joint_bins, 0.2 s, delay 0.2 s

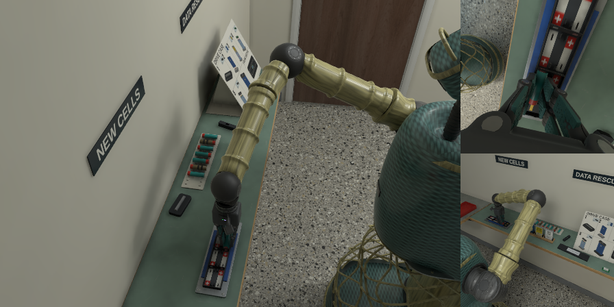R joints 117 2 64 91 -61 -68 -11, 674 226 885, 0 0 -100, 100 -4 0, 17. Torso joints 512. Base. Camera 512 1038 1981, 13 -73 -67, -99 -16 -2

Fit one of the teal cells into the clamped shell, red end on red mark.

128 128 128 127 129 128 127 74 128 128 128 128
